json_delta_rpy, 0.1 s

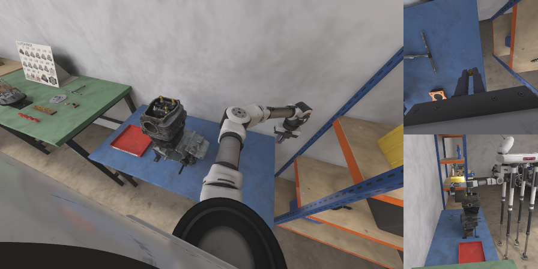R 842 -214 179, 0 1 -100, 7 -100 -1, 11. Base. Head 21 50. Camera 242 28 798, 60 23 -77, 36 -93 0

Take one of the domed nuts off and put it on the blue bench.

{"arm": {"position": {"x": 1.4, "y": -1.2, "z": -28.0}, "rotation": {"roll": 0.1, "pitch": 0.1, "yaw": -0.4}, "grip": 0.00}}
